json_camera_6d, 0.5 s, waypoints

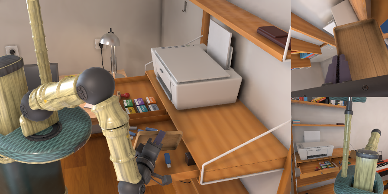R 53 129 1070, 42 -59 69, -20 68 70, 3. Camera 1798, 0 -87 -50
{"arm": {"position": [0.053, 0.129, 1.070], "rotation": [0.886, 0.434, -0.164, -0.205, 0.683, 0.701], "gripper": 0.003}}

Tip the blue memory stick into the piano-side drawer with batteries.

{"arm": {"position": [0.054, 0.121, 1.053], "rotation": [0.873, 0.474, -0.115, -0.222, 0.597, 0.771], "gripper": 0.000}}
